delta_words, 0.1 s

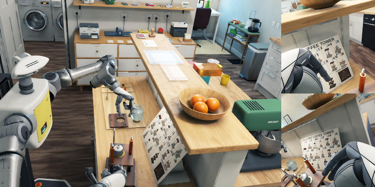R -57 798 720, -27 50 82, 95 0 31, 19, tips 16 33 134, 25 69 135, 6 68 135, -11 69 131. L -20 770 1085, 2 91 -42, -100 3 2, 21, tips 14 -25 134, 16 -76 136, 7 -47 80, -11 -43 71. Base. Camera 1888, 4 50 86, 100 -8 0

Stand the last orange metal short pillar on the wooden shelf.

R right 0 tipaway 0 open 1t500500500i500500500m500500500r500500500 L right 8 down 10 away 57 ccw 1 tipleft 1 close 1t500500500i500500500m500501500r500500500 B500500500
